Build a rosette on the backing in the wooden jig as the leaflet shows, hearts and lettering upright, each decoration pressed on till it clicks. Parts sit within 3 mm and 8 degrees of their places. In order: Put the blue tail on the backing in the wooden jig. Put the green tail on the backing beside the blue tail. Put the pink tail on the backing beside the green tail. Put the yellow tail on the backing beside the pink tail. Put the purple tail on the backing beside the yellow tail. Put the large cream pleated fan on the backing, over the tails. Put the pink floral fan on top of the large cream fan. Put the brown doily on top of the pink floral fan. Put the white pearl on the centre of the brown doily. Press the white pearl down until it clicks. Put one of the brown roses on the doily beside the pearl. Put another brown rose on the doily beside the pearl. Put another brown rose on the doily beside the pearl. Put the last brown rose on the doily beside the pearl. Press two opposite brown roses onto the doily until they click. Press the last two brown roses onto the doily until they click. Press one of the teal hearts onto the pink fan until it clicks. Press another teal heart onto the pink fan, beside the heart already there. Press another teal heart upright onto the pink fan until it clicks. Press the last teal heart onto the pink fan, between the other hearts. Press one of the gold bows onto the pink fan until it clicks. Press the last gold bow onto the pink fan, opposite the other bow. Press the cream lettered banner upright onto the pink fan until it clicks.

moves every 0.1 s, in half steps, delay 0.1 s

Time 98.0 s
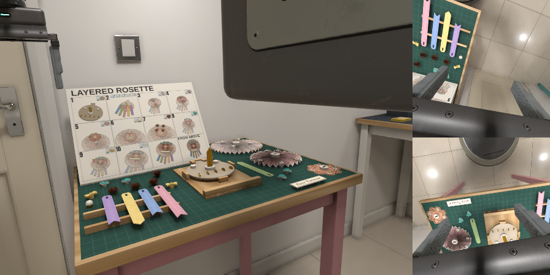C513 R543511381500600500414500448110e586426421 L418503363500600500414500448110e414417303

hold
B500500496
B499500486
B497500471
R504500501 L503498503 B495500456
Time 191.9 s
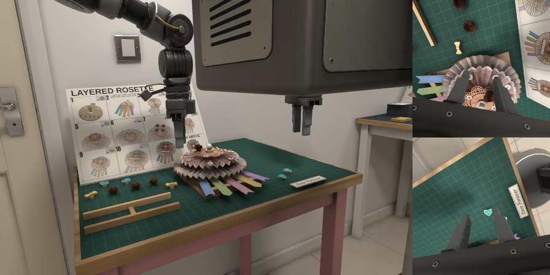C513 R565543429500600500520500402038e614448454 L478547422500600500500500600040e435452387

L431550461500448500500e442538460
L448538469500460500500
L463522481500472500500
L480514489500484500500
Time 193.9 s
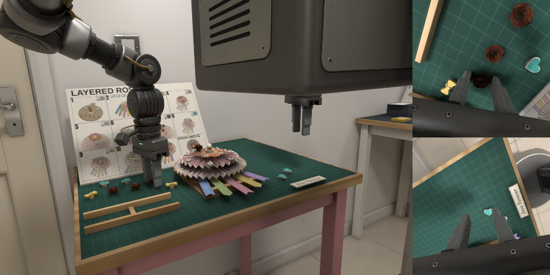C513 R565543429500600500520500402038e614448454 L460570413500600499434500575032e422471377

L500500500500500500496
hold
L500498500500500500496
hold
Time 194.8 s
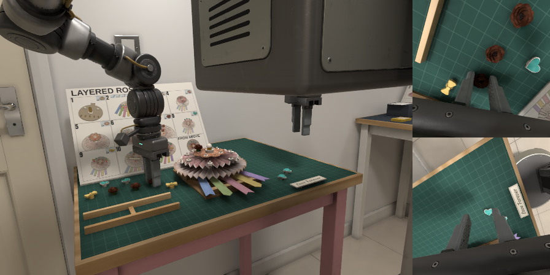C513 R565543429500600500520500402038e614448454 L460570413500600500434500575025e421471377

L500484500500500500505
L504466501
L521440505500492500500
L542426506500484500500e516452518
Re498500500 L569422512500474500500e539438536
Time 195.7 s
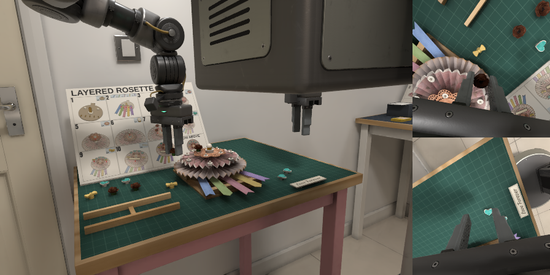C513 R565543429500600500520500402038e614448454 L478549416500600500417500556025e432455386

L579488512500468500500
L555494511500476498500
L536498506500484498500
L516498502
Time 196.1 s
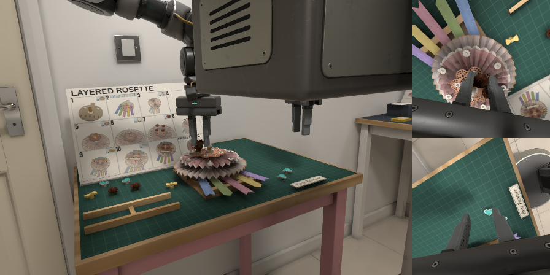C513 R565543429500600500520500402038e614448454 L495546418500600500407500536025e446452393

L506500499
hold
hold
L498512500
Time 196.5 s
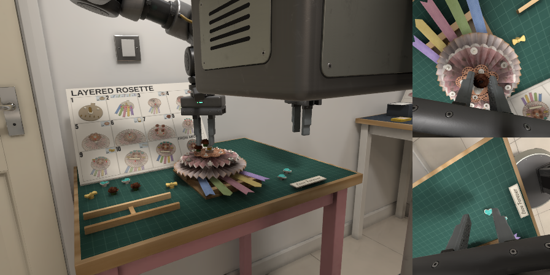C513 R565543429500600500520500402038e614448454 L497545419500600500406500533025e447453393

L498524500
L500526500
L500520500
L500516500
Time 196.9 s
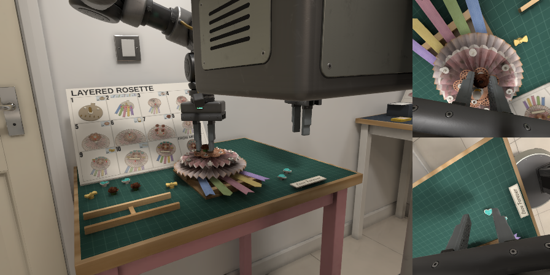C513 R565543429500600500520500402038e614448454 L497550419500600500406500533025e447455394

L500512500
L500508500
L500506500
hold
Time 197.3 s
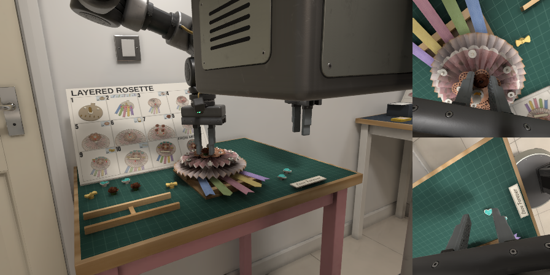C513 R565543429500600500520500402038e614448454 L497552419500600500406500533025e447457394

hold
L500502500500500502510
L500502500500500502509
hold
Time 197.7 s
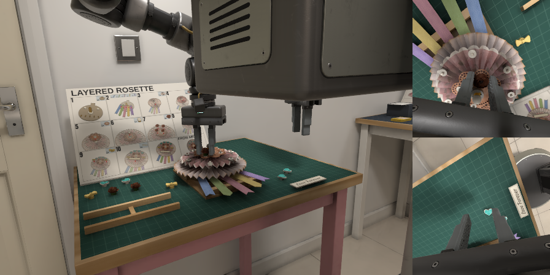C513 R565543429500600500520500402038e614448454 L497552419500600500406500533030e448458394

hold
L500490500
L500474500
L488456497500504500500
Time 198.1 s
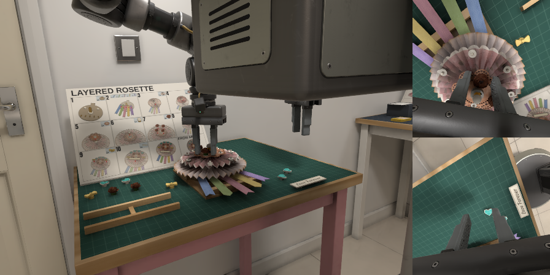C513 R565543429500600500520500402038e614448454 L497551419499600500406500533035e448457394

L469440491500514500500e471436483
L440454484500528500506e452428470
L411492475500542500500e435460462
L394528469498550500500e422500457
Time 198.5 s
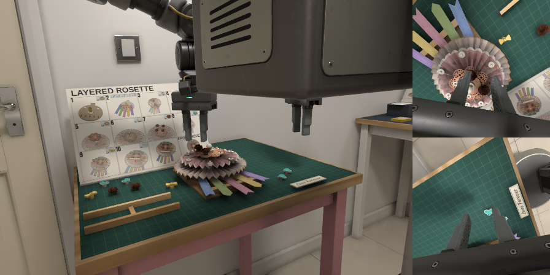C513 R566543429500600500520500402038e614448454 L489542417499600500411499545035e443447391

L386542471498554500500e417514452
L388544472500554500500e424514449
L394544471500552500500
L404538473500546500500
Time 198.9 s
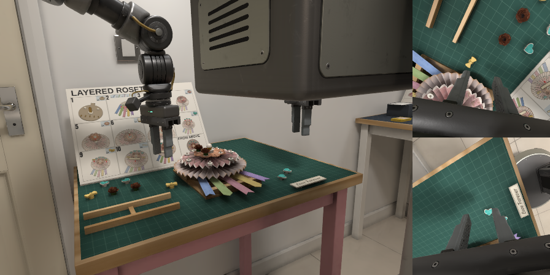C513 R565543429500600500520500402038e614448454 L466550411500600500434500575040e427448382

L415538476500540500500
L440534484500530500500
L467530492500516500500
L486520497500506502500
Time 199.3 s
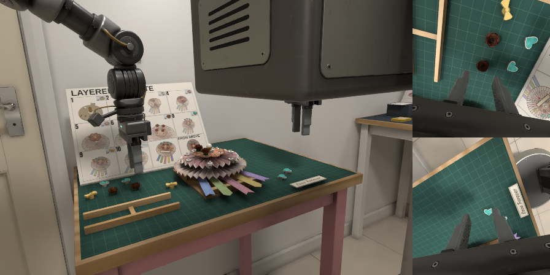C513 R565543429500600500520500402038e614448454 L451558407500600500455501589040e416452373

hold
hold
hold
hold
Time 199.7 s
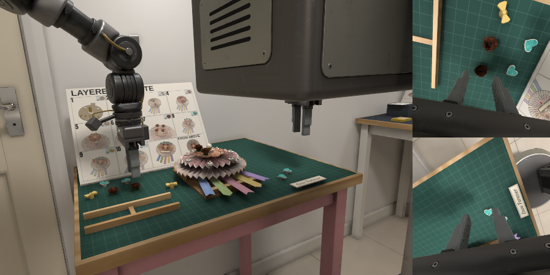C513 R565543429500600500520500402038e614448454 L450559407499600499456500590040e415453372

L500516500502500499500
Re500498500 L500534500e493540496
L500546500e495554497
L500546500e501546502
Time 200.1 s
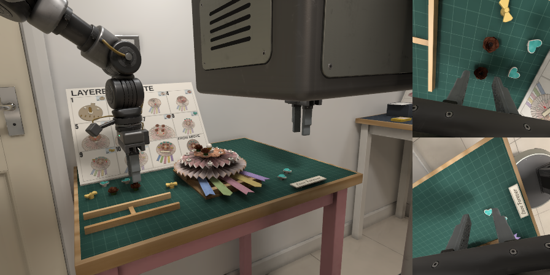C513 R565543429500600500520500402038e614448454 L450564407500600500456500590040e415457372

L500532500
L500516500
hold
hold
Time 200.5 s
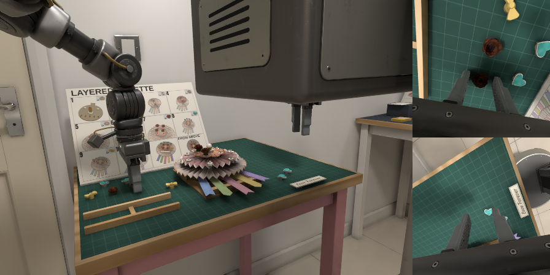C513 R565543429500600500520500402038e614448454 L450569407500600500456500590040e415463372

L500500498
L500500498500500500496
hold
hold
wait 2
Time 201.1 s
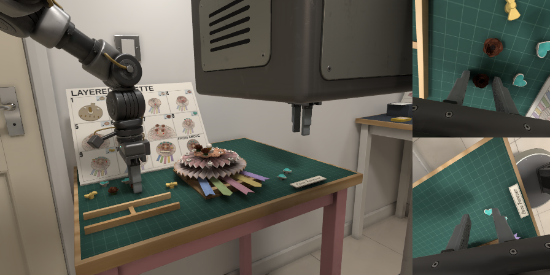C513 R565543429500600500520500402038e614448454 L450570407500600500456500590040e415463372

L500500500500500500496
hold
L500500500500500500496
hold
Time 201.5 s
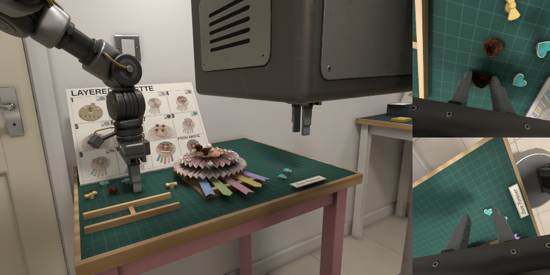C513 R565543429500600500520500402038e614448454 L450570407500600500456500590032e415463372

L500500500500500500496
hold
L500500500500500500496
hold
L500500500500500500496
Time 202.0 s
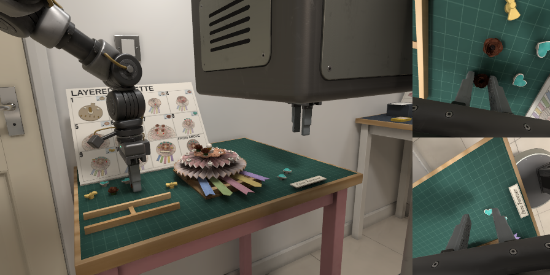C513 R565543429500600500520500402038e614448454 L450570407500600500456500590025e415463372

hold
L500500500500500500505
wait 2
L510484502500504500500
L523466507500508500500
L552446516500520500500
L580434525500530500500
L601428532500538500500e567444555
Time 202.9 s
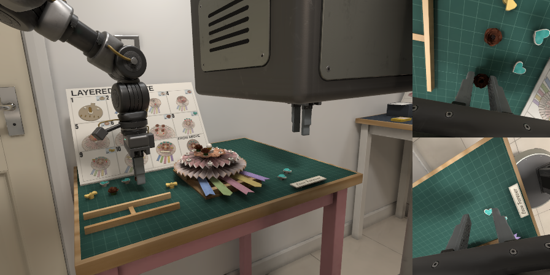C513 R565543429500600500520500402038e614448454 L455564408500600500462500592025e417459375

L609428534498540500500
L615432535498542500500
L615442533500542500500
L621452537500544500500
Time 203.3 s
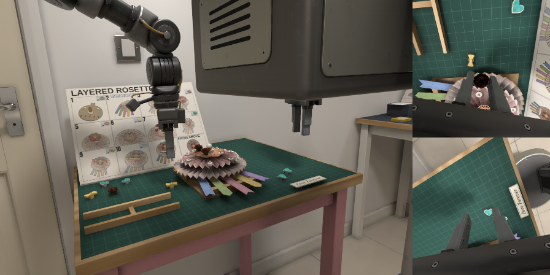C513 R565543429500600500520500402038e614448454 L476549415500600500489500599025e432449386

L623464537500546500500e612472547
L611482534500540500500e606480537
L592498528500534500500e588498529
L554514517500520500500e552510516
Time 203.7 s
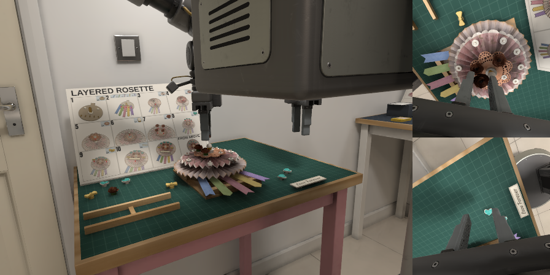C513 R565543429500600500520500402038e614448454 L500542422500600500519500598025e454443395

L519524507502508499500
L500520500
L498508500
hold
